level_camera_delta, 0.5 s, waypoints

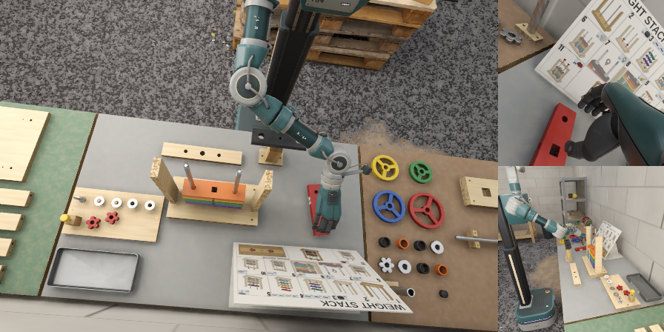R 335 865 147, -2 98 -18, 2 -18 -98, 58, tips 15 10 125, 21 83 125, 4 83 125, -13 84 122, -28 86 109. Base. Camera 933, 10 93 34, 99 -10 0

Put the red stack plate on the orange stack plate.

R506500509501435508501t500500500i500500500m500500500r500500500l500500500
